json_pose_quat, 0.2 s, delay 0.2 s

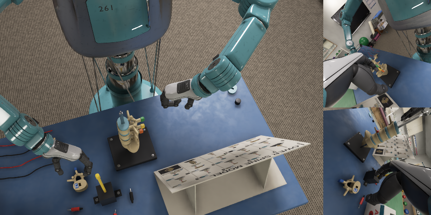R 516 -279 125, 36 -11 -93, 28 96 0, 61, tips 15 9 124, 24 85 125, 6 85 125. L 466 72 261, 0 -1 -100, 35 94 -1, 32, tips 15 -14 124, 15 -79 126, 7 -44 74. Base. Camera 921 -142 1151, -45 17 -87, 32 95 1
{"right": {"position": [0.516, -0.279, 0.125], "rotation": [0.187, 0.140, 0.972, -0.029], "gripper": 0.061, "thumb": [0.015, 0.009, 0.124], "index": [0.024, 0.085, 0.125], "middle": [0.006, 0.085, 0.125]}, "left": {"position": [0.466, 0.072, 0.261], "rotation": [0.003, 0.179, 0.984, -0.005], "gripper": 0.032, "thumb": [0.015, -0.014, 0.124], "index": [0.015, -0.079, 0.126], "middle": [0.007, -0.044, 0.074]}, "base": [0.000, 0.000, 0.000]}

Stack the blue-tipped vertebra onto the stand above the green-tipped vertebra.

{"right": {"position": [0.524, -0.281, 0.079], "rotation": [0.180, 0.020, 0.984, -0.005]}, "left": {"position": [0.427, 0.146, 0.231], "rotation": [0.005, 0.254, 0.967, -0.005], "thumb": [0.015, -0.015, 0.124]}}
